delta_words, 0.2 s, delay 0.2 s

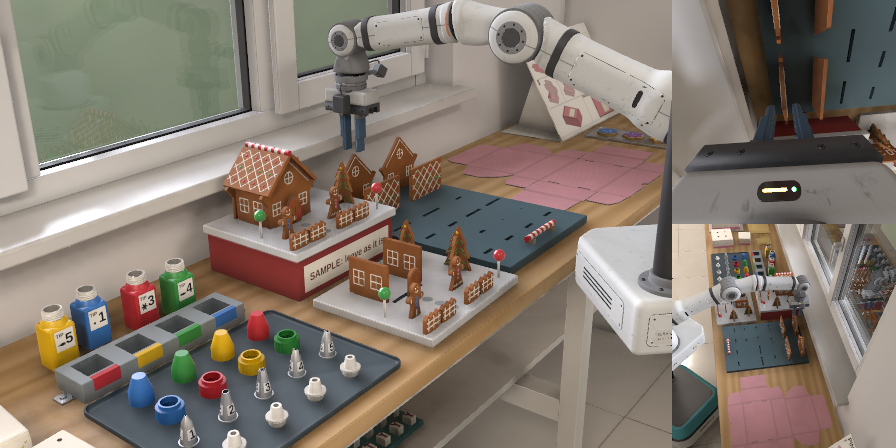R 19 478 1681, 1 100 0, 76 -1 -65, 24. Base. Camera 639, -1 36 93, 100 4 0

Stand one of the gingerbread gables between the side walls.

R down 7 near 1 tipaway 0 B500500500
